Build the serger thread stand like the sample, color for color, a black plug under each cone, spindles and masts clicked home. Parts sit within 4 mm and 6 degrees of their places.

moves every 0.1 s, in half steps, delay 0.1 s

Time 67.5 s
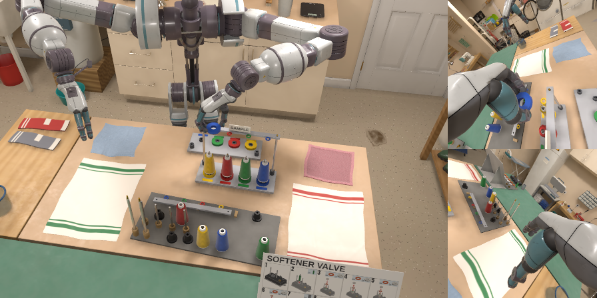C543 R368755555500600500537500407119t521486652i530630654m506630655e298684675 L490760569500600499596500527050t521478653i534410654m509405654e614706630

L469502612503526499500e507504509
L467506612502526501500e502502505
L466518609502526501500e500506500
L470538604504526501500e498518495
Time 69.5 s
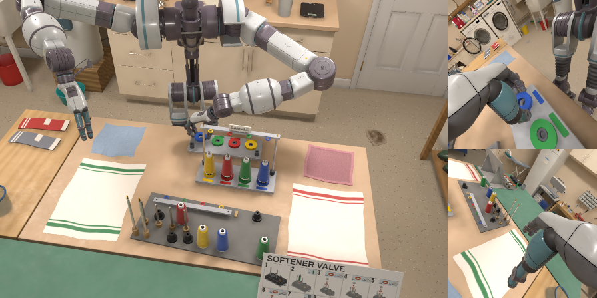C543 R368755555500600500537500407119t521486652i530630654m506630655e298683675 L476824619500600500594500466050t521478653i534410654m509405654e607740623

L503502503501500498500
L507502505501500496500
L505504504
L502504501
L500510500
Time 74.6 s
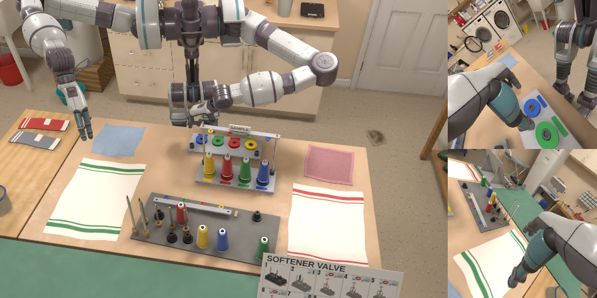C543 R368755555500600500537500407119t521486652i530630654m506630655e298684675 L476807619502600501596499471059t521497653i521389654m508446593e609729623

L485388466498474499500t501491497i501511491e500436496
L481396456499472497500t501489490i502510486e492438486
L474406440499472497500t502489483i503509484e481442477
L467420425499470497500t502491483i502509489e471448469
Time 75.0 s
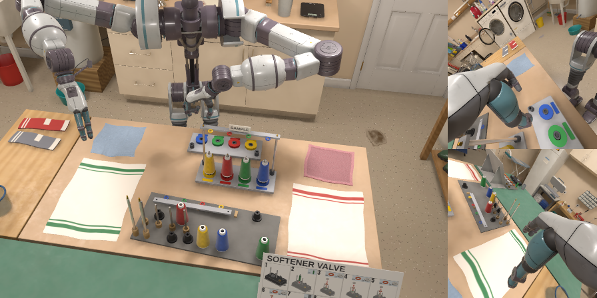C543 R368755555500600500537500407119t521486652i530630654m506630655e298684675 L474787613503600500599497487040t522485650i523403645m508446593e609719622

L460442409499470497500t501493489i501509495e460458461
L456464399497470497500t500492496i501509500e454468454
L454482394496470499500t500491499i501505500e448478452
L457496391496470499500t500501501i500500499e447488454
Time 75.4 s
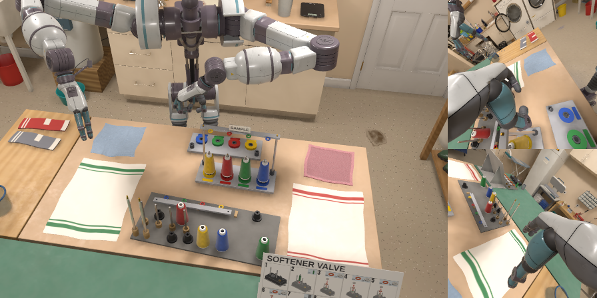C543 R368755555500600500537500407119t521486652i530630654m506630655e298684675 L465774593506600500599494511021t524472633i525416635m508446593e598709612

L462504388496470499500t500502499i500502499m500500498e447492455
L467506386497470497500t500500499i500501500m501500500e448494458
L472510386495470496500t500496500m500500501e449498461
L479512384495470496500t500496500m500500501e451498466
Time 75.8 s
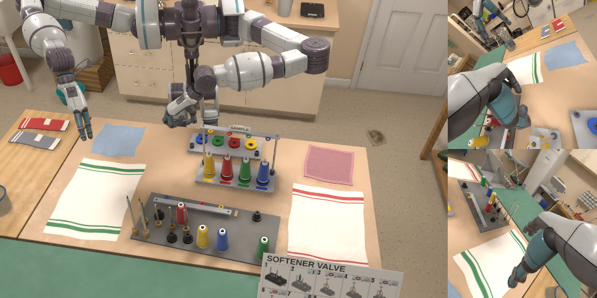C543 R368755555500600500537500407119t521486652i530630654m506630655e298683675 L458774573507600501595493529020t524472633i526417635m508446592e590708604

L486516383497470497500t500499500e456500470
L492520383497472497500t500499499i500503499m500500499e457504472
L500522384497472497500t500499500i500500501m501500500e459506473
L507524383495470496500t500499500i500501500m500500501e462506476
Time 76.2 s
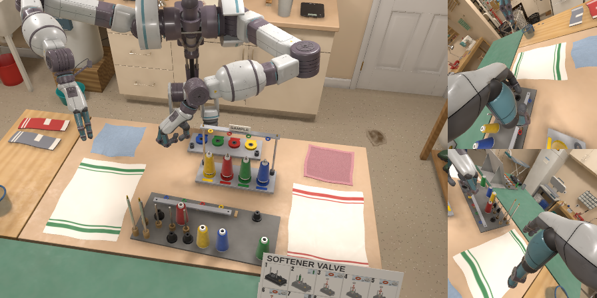C543 R368755555500600500537500407119t521486652i530630654m506630655e298683675 L454776549510600502587491549016t524469633i526417635m508446593e580708597

L516526384495470496500t500497500i500502500m500500499e463510479
L522526384497470497500t500499500i500499500m499500500e462510481
L526528385497470497500i500499500e462512481
L529536389497470497500m500500501e461518478
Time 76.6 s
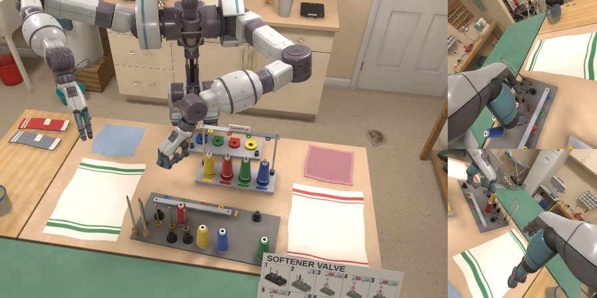C543 R368754555500600500537500407119t521486652i530630654m506630655e298683675 L457780525512599503574489566013t524466633i526419635m508446592e571709593

L530538389497474497500e457520479
L530540389498476495500e452524479
L528544395497482497500e450530478
L525554409497488497500e452538481
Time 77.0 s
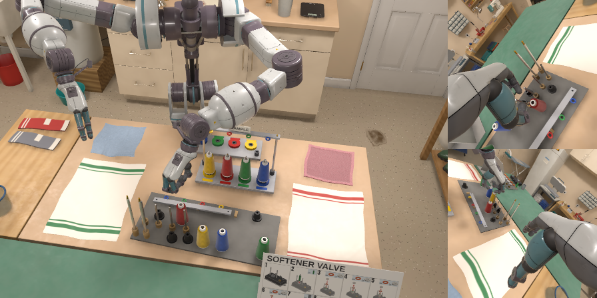C543 R368754555500600500537500407119t521486652i530630654m506630655e298683675 L463787499513599506558487580014t524466633i526418635m508446593e559715587

L520552437497494497500e466534487
L511538466e481522495
L506528490498500499500
hold
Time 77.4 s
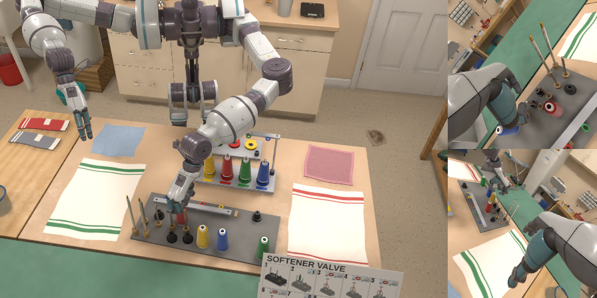C543 R368755555500600500537500407119t521486652i530630654m506630655e298683675 L466797488514599507555487583014t524466633i526417635m508446593e554720585

hold
hold
L500504500
hold
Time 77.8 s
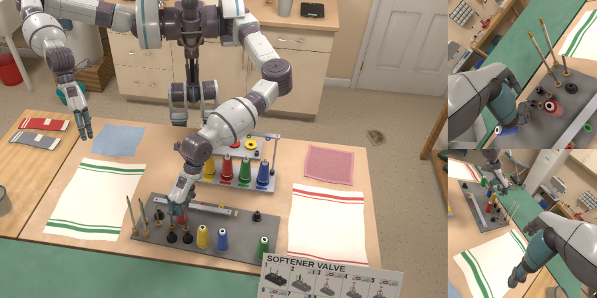C543 R368755555500600500537500407119t521486652i530630654m506630655e298684675 L466797488514599506555487583014t524466633i526417635m508446593e554720585

L500502500
L500502500
hold
hold
hold
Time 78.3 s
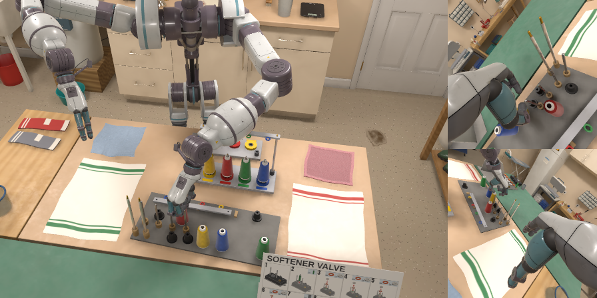C543 R368755555500600500537500407119t521486652i530630654m506630655e298684675 L466798488514599506555487583014t524466633i526417635m508446593e554721585

L500512500
L499526502
L499554504500498500500
L497574501
L499590502e488542497
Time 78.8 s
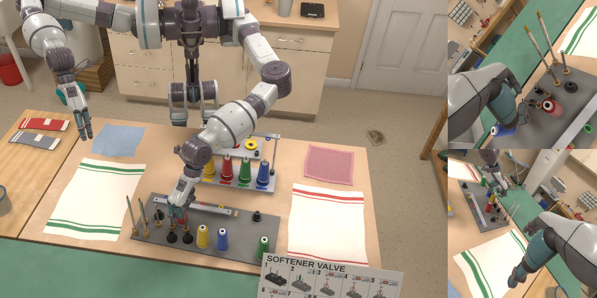C543 R368755555500600500537500407119t521486652i530630654m506630655e298684675 L466805488514599506554487583014t524467633i526417635m508446593e553726585

L499594502e487542499
L500584500
L500570500
L500546500
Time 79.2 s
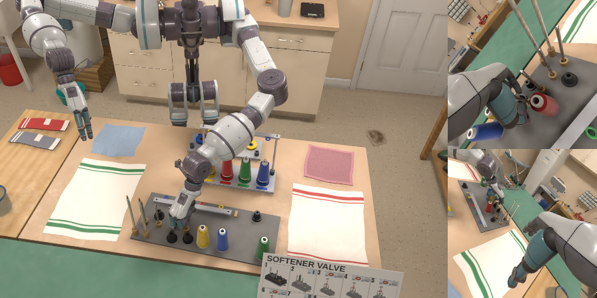C543 R368755555500600500537500407119t521486652i530630654m506630655e298683675 L466823488514599506554487583014t524467633i526417635m508446593e550735585

L499530502
L499514502
hold
hold
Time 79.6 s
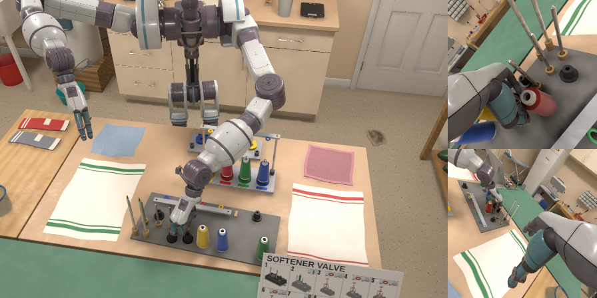C543 R368755555500600500537500407119t521486652i530630654m506630655e298683675 L466829488514599506554487583014t524467633i526417635m508446593e549738585

L500500500
hold
Lt500497500i500503500
Lt500495500i500505500
hold
Li501505500
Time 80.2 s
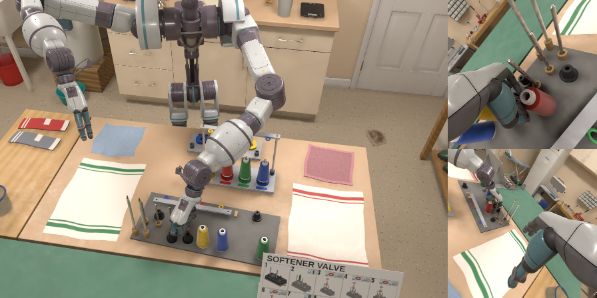C543 R368755555500600500537500407119t521486652i530630654m506630655e298683675 L466829488514599506554488583009t524463633i526421635m508446593e549738585

Li501505500
Lt500499500i501505500
Lt500498500i500505500
Lt500497500i500505500
